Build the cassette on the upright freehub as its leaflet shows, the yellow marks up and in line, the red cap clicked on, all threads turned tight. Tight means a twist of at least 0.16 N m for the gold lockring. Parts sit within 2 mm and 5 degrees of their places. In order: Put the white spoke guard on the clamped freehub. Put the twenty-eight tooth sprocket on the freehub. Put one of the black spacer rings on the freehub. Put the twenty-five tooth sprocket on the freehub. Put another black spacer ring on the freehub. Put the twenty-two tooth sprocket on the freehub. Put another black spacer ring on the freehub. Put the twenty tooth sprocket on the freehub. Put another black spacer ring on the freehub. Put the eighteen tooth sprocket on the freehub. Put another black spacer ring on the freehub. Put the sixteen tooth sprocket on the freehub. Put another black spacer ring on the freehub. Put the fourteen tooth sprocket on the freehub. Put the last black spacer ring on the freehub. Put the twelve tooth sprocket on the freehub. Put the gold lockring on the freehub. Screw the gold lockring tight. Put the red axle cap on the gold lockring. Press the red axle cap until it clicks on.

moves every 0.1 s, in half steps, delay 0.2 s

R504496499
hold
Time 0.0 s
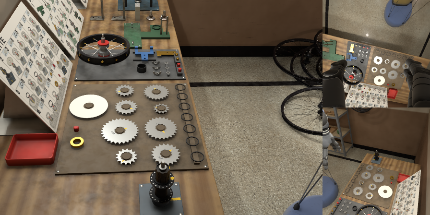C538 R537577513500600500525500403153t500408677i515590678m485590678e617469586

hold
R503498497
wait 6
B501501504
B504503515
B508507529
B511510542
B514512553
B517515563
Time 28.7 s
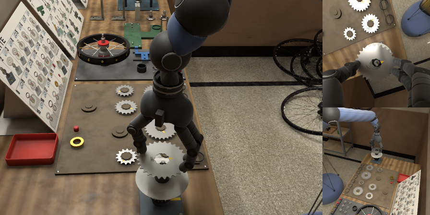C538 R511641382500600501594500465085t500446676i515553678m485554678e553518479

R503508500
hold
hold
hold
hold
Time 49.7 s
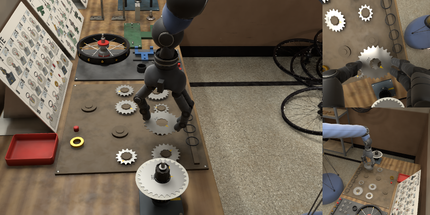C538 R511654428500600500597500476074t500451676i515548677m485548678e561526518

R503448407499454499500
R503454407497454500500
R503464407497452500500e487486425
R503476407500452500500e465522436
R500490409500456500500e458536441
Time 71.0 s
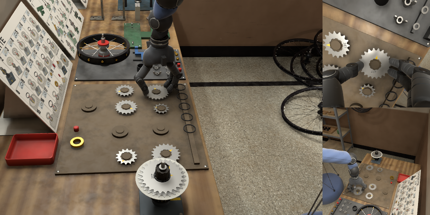C538 R508676498500600500592500539065t500456673i515543674m485543674e585539559

R503500500
R503488500
R503474494499502501500
R503450477499510501500
R504434456500518500500
R506438429501528499500
R504450408500538500500
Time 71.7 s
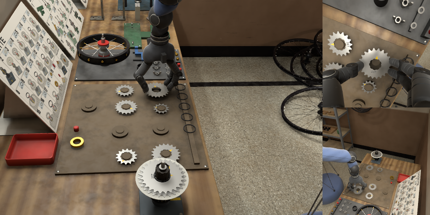C538 R508671496499600499593501536065t500456672i515543674m485543674e587537558

R504460397500544500500
R504466397500544500500
R506472407500540500500
R506474415500536500500e449528466
R506476421499534499500e453520462
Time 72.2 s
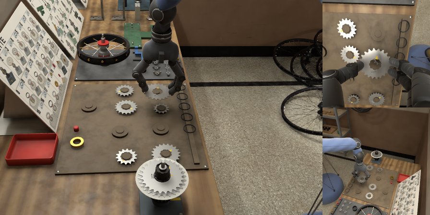C538 R508659472499600500600501501065t500456672i515543674m485543674e577541552

R504476422499534499500e466478446
R506474421499534501500e480434426
R506470412499536501500e483428418
R506468404497540500500e476452419
R504468397497544500500e469470421
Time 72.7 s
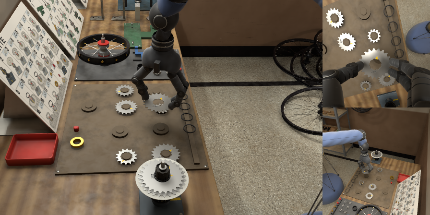C538 R509653450499600501595501468065t500456672i515543674m485543674e567535537

R504468394497546500500i500493499m500493498
R504468394497546500500
R506468395497546500500
R506468395499544501500
R506470393499544501500e473496419
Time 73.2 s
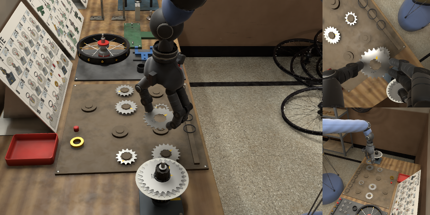C538 R510645421500600501573501432065t500456672i515543674m485543674e560523512

R504474391497544500500e472506421
R503482395497544500500e476502417
R504494408497540500500
R506510426499532501500
R504522453499520501500
